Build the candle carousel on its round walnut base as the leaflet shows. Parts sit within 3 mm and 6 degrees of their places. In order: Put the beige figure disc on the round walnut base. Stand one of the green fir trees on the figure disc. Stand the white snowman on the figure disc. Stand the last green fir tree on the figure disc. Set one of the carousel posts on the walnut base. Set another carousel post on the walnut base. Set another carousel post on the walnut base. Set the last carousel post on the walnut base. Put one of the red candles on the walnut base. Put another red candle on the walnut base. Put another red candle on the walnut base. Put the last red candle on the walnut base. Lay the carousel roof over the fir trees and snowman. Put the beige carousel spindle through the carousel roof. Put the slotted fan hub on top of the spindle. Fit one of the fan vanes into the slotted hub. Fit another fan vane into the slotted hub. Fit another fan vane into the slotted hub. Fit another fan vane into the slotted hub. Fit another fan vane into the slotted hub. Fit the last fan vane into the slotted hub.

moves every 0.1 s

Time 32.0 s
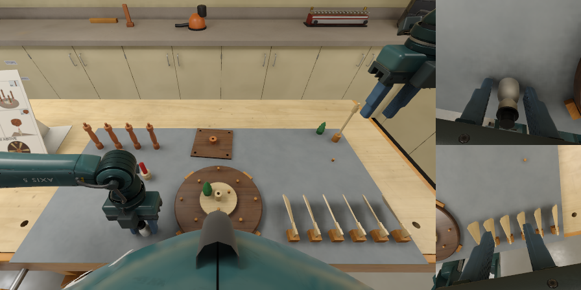C547 R584557330499600500600501501038e628525273 L454623294500598482600500501036e385547285 E500547

L500500500500500500460
hold
hold
hold
L500499500
L500494500
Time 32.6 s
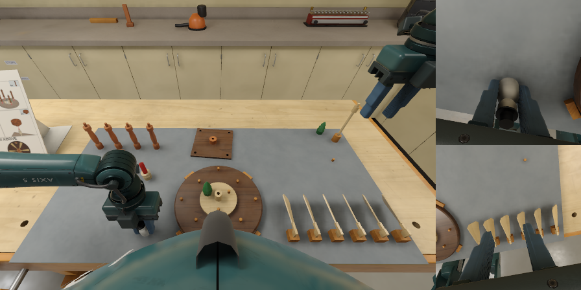C547 R584557330499600500600501501038e628525273 L454623294500598482600500501025e385547285 E500547

L501488500
L504479501
L509474502
L523477505500500500500
L536483508e530495532
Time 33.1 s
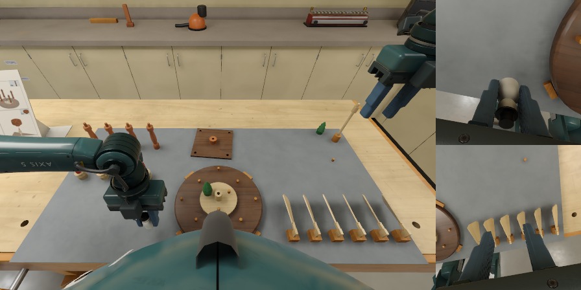C547 R584557330499600500600501501038e628525273 L461612295501598483600500502025e387544288 E500547

L545487510
L549488511
L550489511
L549489511
L549489511
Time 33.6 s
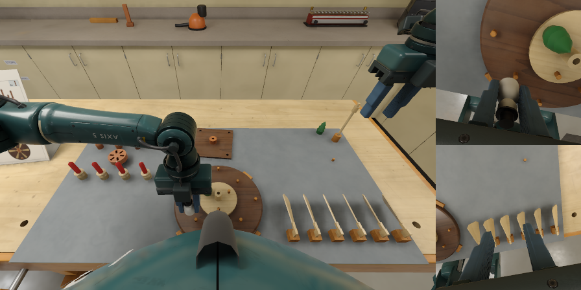C547 R584557330499600500600501501038e628525273 L487605301500598482600500502025e410543306 E500547

L546490510
L537496508
L525503506
L514509503
L505511501
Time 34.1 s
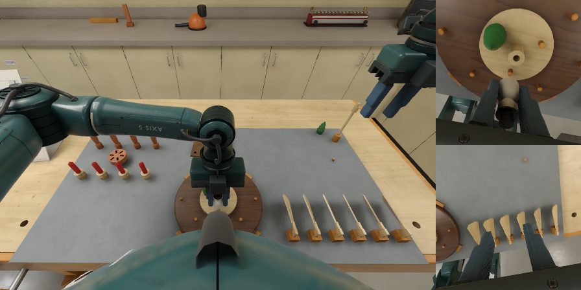C547 R584557330499600500600501501038e628525273 L501606305500598482600500502025e427544312 E500547

L501508500
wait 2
L500500500
L500501500
L500505501
L500510501
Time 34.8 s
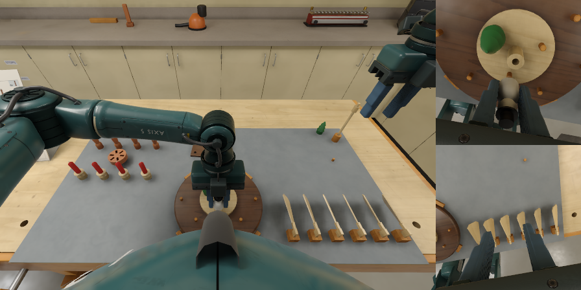C547 R584557330499600500600501501038e628525273 L501608305501598483600500502025e427546312 E500547

L500513500
L500513500
L500512500
L500509500e502501500
L500505500
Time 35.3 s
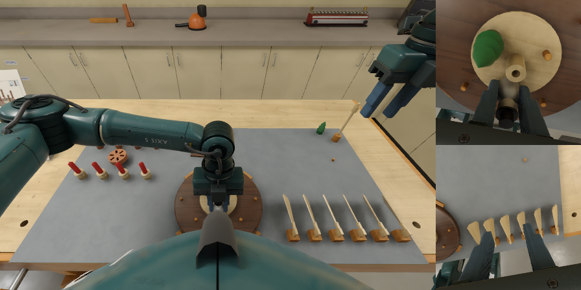C547 R584557330499600500600501501038e628525273 L501615305501598482600500502025e428548312 E500547

hold
hold
L499501500499500501512
hold
L500501500500500500500
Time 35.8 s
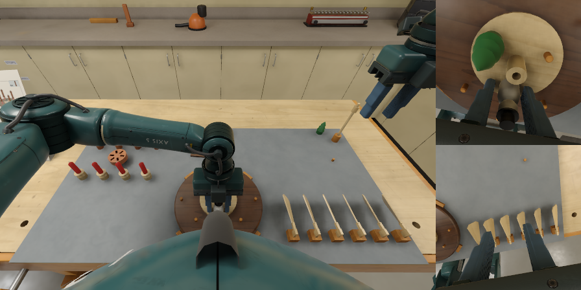C547 R584557330499600500600501501038e628525273 L501615305500598482600500502037e428548312 E500547

hold
R500497501501501500500 L500497500
R500493502502503500500 L500491500
R501492505503505500504 L500481500
R502495510506507500500 L500472500
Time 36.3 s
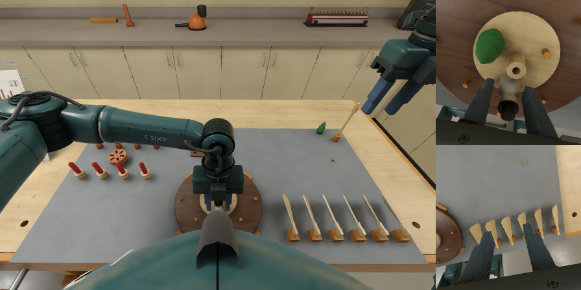C547 R584555331499600502600501497038e628525273 L501611305500598482600500502037e427546312 E500547

R504505518508510499500 L499466500
R506519526510512498500 L497464501
R507530533511514498500 L489465504
R508535537512515498500 L475468508501500500500
R508536538512515497500 L463472512502500500500
